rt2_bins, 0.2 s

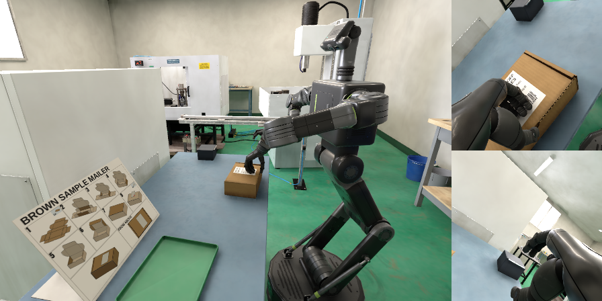R 269 -344 968, 70 -25 -67, 63 -23 74, 60, tips 15 10 124, 23 84 125, 7 84 125, -10 40 66, -22 39 59. L 327 -107 891, -15 1 -99, -76 64 12, 27, tips 15 -24 124, 21 -69 125, 5 -63 125, -13 -70 121, -28 -72 109. Base. Camera 565 981 1409, -7 -94 -34, -100 8 -2

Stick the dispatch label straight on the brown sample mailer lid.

0 128 128 128 128 128 128 85 128 127 128 128 129 128 128 129 128 128 128 128 128 128 128 144 123 128 128 128 129 180 128 128 128 128 128 128 128 129 127 128 128 128 128 128 128 128 128 128
